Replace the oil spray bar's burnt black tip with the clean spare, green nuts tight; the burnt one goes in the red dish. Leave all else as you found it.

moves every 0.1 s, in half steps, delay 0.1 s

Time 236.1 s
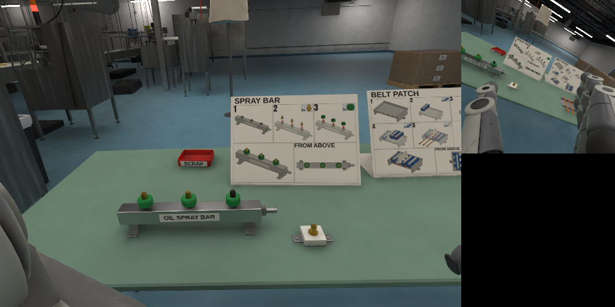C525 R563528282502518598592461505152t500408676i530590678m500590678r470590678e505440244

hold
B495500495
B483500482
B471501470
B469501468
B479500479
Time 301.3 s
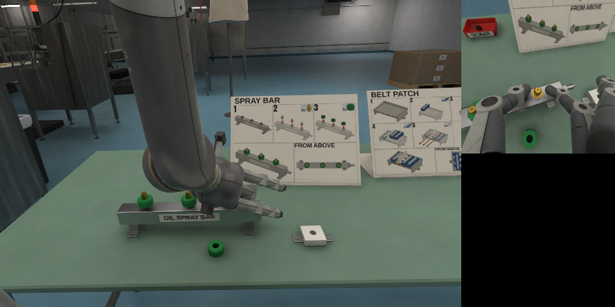C525 R497586381526567569594499466027t500473676i530615664m500524678r470616664e473443311

R499480498r500505496
R499466498494500501500
R501456497484500504500
R502456490477502508500i500501499
R501462481473500510500
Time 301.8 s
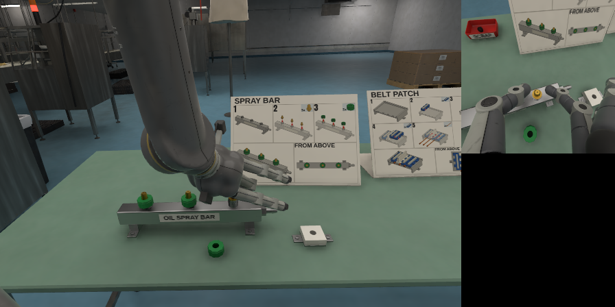C525 R497579380525571566594498466028t500473676i530624657m500524678r470625657e469437303

R500474484479500507500
R500488491488500504500
hold
hold
hold
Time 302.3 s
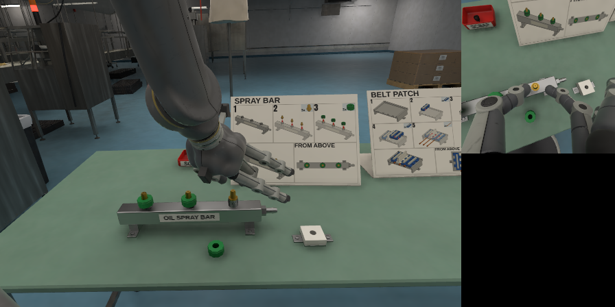C525 R497574377521581554594498466028t500473676i530625657m500524678r470625657e465431294

Rt500496502i500498502m500505502r500498502
Rt500479506i500489508m500521505r500490508
Rt500460506i500477516m500542505r500482513
Rt500446501i500472517m500554500r500476516
Rt500453495i500476513m500543495r500476513
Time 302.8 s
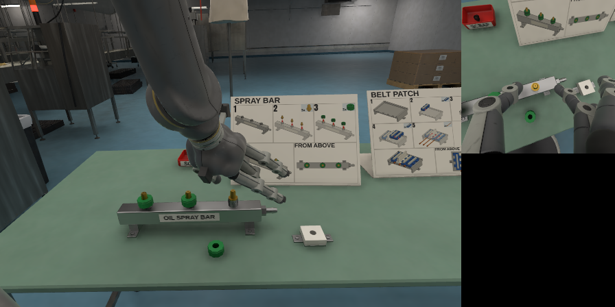C525 R497574377521581554594498466081t500449682i530610668m500553684r470612667e465431294

Rt500469494m500527494r500482509
Rt500483495m500513496r500490504
Rt500490496
Rt500497498i500497500m500501499r500498500
R495500491494498501500t500507499i500489501m500491500r500491500
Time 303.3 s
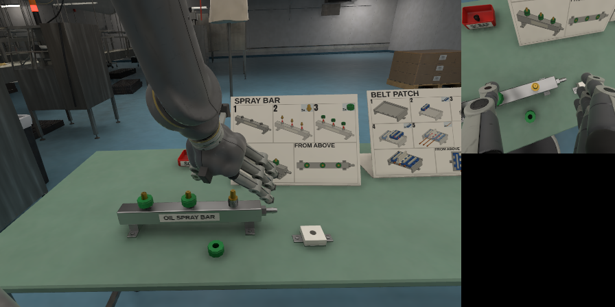C525 R497574377521581554594498466152t500409676i530591678m500590678r470590678e465431294

R485498476485494501500t500511500i500487500m500488500r500488500
R478498467479490502500t500511500i500488500m500489500r500488500
R476498463474488503500t500509500i500489500m500490500r500489500
R476504463474488503500t500507500i500488500m500489500r500489500
R477510465475488504500t500506500i500488500m500489500r500489500
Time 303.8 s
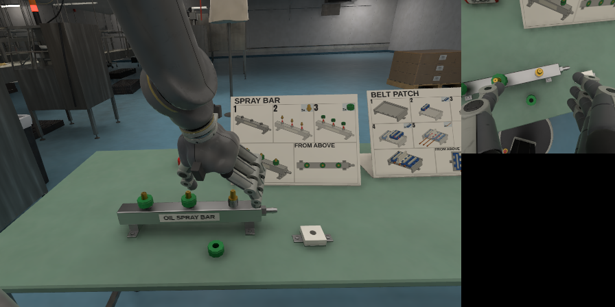C525 R491574369516590541596495474129t500422676i530573678m500574679r470574678e462429290

R481518469473488505500t500506500i500489500m500490500r500489500
R484528474473488505500t500507500i500488500m500489500r500489500
R488538482474488507500t500508499i500488500m500489500r500489500
R493542490476488506500t500509499i500488500m500489500r500488500
R495544496476486506500t500510499i500488500m500489500r500488500
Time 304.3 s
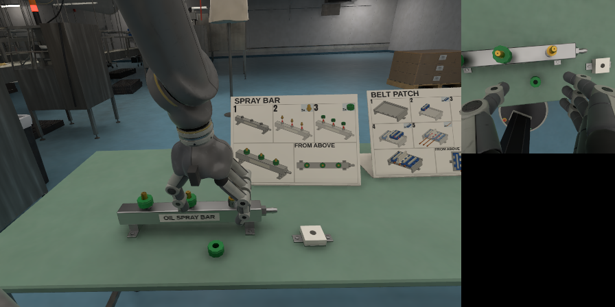C525 R486582361507598520599495487102t500432676i530554678m500557678r470557678e462431294

R499546498477486508500t500510500i500488500m500489500r500488500
R501546502479488507500t500510500i500488500m500488500r500488500
R501546502483490507500t500511500i500489500m500488500r500488500
R501544502488494504500t500511500i500495500m500489500r500495500
R500540500t500511500i500496500m500494500r500495500
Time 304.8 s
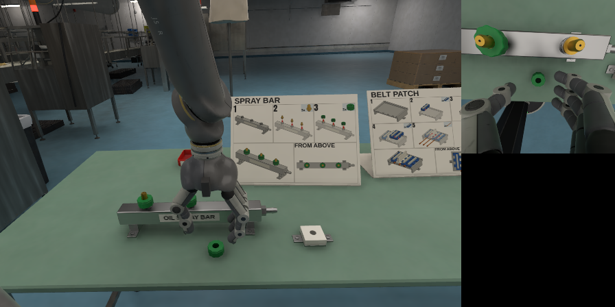C525 R486595361500600501600500499072t500445676i530538678m500540679r470539678e469441309

R500526500t500512500m500496500r500496500
Rt500512500i500498500
Rt500503499i500497499m500497499
Rt500511497i500493498m500492498r500492498
Rt500502500i500499500m500499500r500498500
